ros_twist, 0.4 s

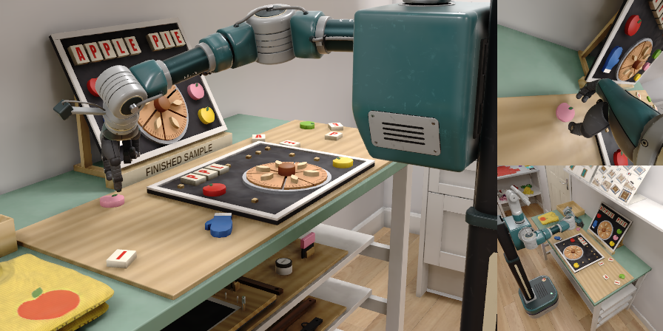R 627 110 59, 1 -2 -100, 80 -60 2, 53, tips 15 13 124, 24 81 126, 7 81 125, -10 40 66, -21 39 60. Base. Camera -315 965 480, 56 -77 -30, -81 -58 -2

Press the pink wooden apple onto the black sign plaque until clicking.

twist: {linear: {x: 0.007, y: 0.014, z: -0.006}, angular: {x: 0.01, y: 0.01, z: -0.04}}
gripper: {position: 0.053}
thumb: {thumb_x: 0.000, thumb_y: 0.000, thumb_z: 0.000}
index: {index_x: 0.000, index_y: 0.000, index_z: 0.000}
middle: {middle_x: 0.000, middle_y: 0.000, middle_z: 0.000}
ring: {ring_x: 0.000, ring_y: 0.000, ring_z: 0.000}
little: {little_x: 0.000, little_y: 0.000, little_z: 0.000}
cmd_vel: {linear: {x: 0.000, y: 0.000}, angular: {z: 0.000}}
